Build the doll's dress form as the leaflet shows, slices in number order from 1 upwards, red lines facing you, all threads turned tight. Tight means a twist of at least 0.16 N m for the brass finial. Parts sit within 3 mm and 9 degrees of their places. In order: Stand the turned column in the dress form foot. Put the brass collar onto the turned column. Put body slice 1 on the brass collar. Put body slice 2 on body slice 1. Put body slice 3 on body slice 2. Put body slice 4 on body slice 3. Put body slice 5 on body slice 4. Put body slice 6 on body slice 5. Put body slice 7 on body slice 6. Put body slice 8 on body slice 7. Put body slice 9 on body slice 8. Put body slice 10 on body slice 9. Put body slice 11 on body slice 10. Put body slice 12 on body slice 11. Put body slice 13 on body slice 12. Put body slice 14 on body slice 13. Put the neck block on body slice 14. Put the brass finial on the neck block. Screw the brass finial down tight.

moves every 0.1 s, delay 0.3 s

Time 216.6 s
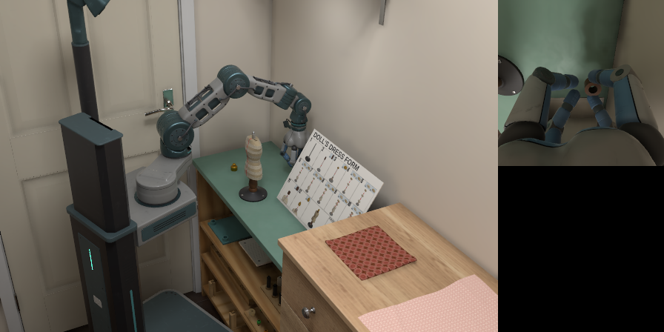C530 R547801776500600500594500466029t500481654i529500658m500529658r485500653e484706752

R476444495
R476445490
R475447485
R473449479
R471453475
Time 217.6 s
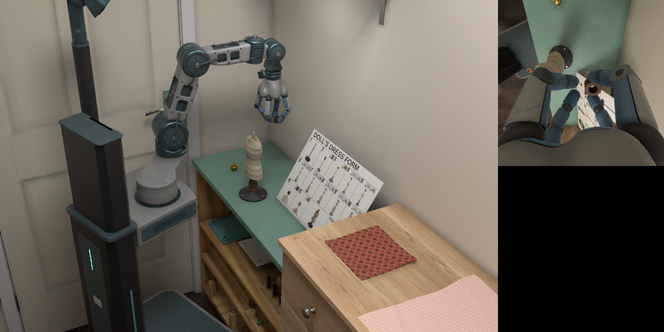C530 R520749763501600501594499466029t500481654i529500658m500529658r485500653e448685740

R474510483
R486508491
hold
hold
hold
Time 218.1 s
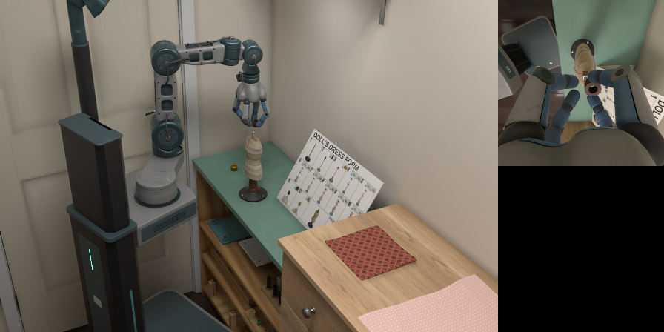C530 R502749750500600501594500466029t500481654i529500658m500529658r485500653e431683736

hold
hold
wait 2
R501505500
R501510500
R500513500
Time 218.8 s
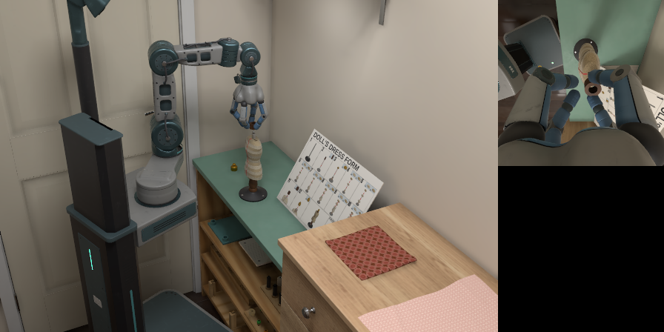C530 R502750750500600500594500466029t500481654i529500658m500529658r485500653e431683736

R500513501
R500513501
R501514500
R500512500
R500510500
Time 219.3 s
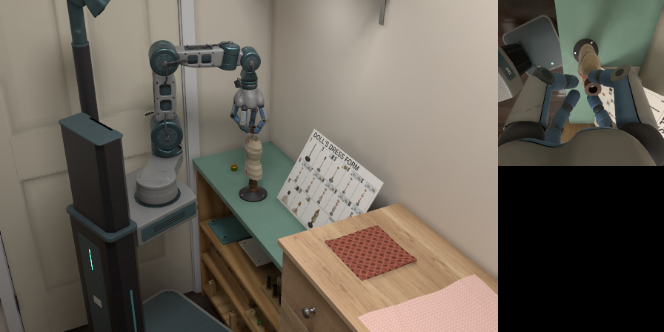C530 R502755750500600500594500466029t500481654i529500658m500529658r485500653e432683736

hold
R500502500
hold
hold
hold
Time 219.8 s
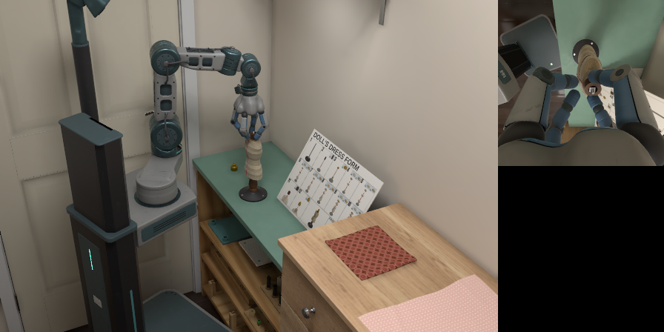C530 R502760750500600500594500466029t500481654i529500658m500529658r485500653e432683736

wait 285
Rt500499500r499500500
Rt500493502i494500497m500494497r492500503
Rt500484503i505500499m500505499r481500504
Rt500480503i511500500m500511500r477500505
Ri512500500m500511500r482500503
Ri508500500
Ri503500500m500503500r496500500
hold
